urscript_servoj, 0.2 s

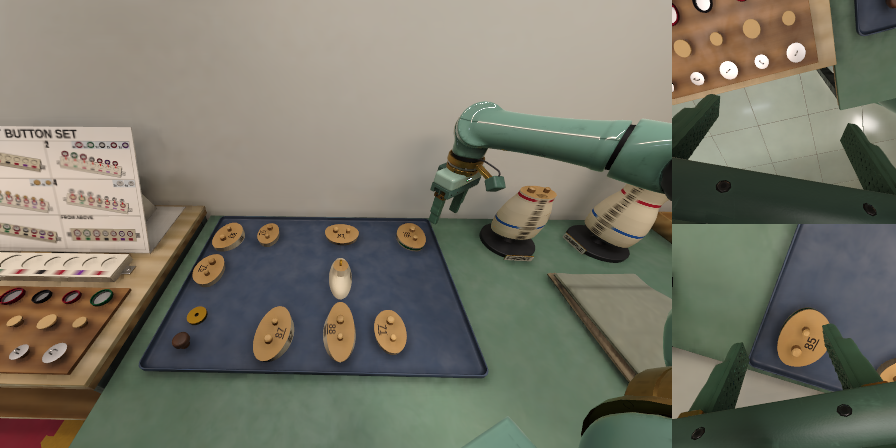R joints 113 69 -111 87 126 -98 36, 501 -465 134, 0 1 -100, -19 98 1, 68. L joints 101 58 -71 88 146 -143 34, 518 386 262, 0 0 -100, -78 -62 0, 110. Torso joints 278. Base. Camera 168 -33 521, 69 -29 -67, -39 -92 0
servoj([1.9806, 1.2036, -1.9335, 1.5203, 2.1974, -1.7124, 0.6267]) # right
rq_move(98) # right
servoj([1.7641, 1.0209, -1.2339, 1.5317, 2.5526, -2.4985, 0.5953]) # left
rq_move(0) # left
set_torso([0.278])
set_base([0.000, 0.000, 0.0000])

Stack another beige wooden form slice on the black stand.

servoj([1.9824, 1.1997, -1.9342, 1.5226, 2.1978, -1.7147, 0.6342]) # right
servoj([1.7580, 1.0221, -1.2290, 1.5248, 2.5481, -2.4971, 0.5855]) # left
set_base([0.001, 0.003, 0.0213])
